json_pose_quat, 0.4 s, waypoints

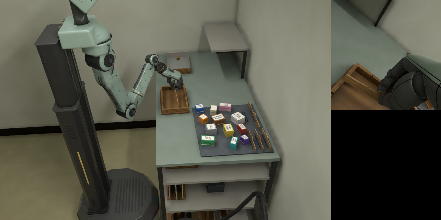R 457 323 93, 4 -2 -100, 100 -1 4, 0, tips 19 47 148, 31 64 150, 8 65 149, -14 52 68. Base. Camera 359 -1313 1178, 1 79 -61, 100 -5 -5
{"arm": {"position": [0.457, 0.323, 0.093], "rotation": [0.021, 0.709, 0.705, 0.010], "gripper": 0.000, "thumb": [0.019, 0.047, 0.148], "index": [0.031, 0.064, 0.150], "middle": [0.008, 0.065, 0.149], "ring": [-0.014, 0.052, 0.068]}, "base": [0.000, 0.000, 0.000]}

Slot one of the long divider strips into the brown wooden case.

{"arm": {"position": [0.457, 0.323, 0.090], "rotation": [0.021, 0.720, 0.693, 0.002], "thumb": [0.022, 0.062, 0.144], "index": [0.029, 0.056, 0.147], "middle": [0.007, 0.060, 0.147]}}
